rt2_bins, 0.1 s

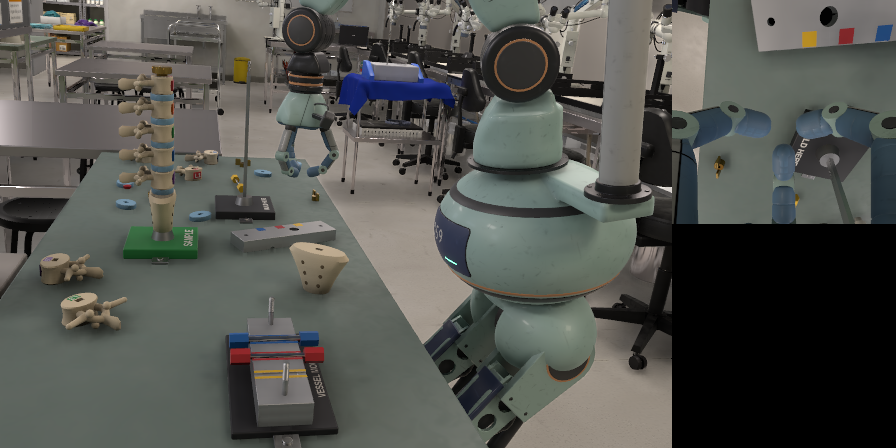R 290 -129 95, 0 0 -100, 97 -23 0, 22, tips 0 -19 133, 16 9 132, -16 9 132. Base. Camera 482 1003 378, -22 -93 -31, -98 20 8

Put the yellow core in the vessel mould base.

0 126 108 128 128 128 141 216 128 128 128 128 128 128 128 128 128 128 128 128
